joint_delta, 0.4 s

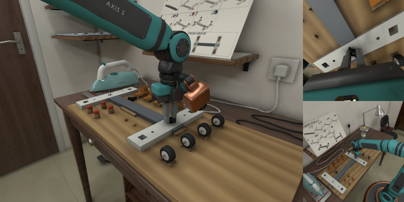R joints -16 -6 121 0 64 101, 545 135 812, 0 0 -100, 100 9 0, 16. Camera 315 -322 1084, 32 87 -38, 94 -35 -2

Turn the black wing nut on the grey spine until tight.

R501501500500501514514
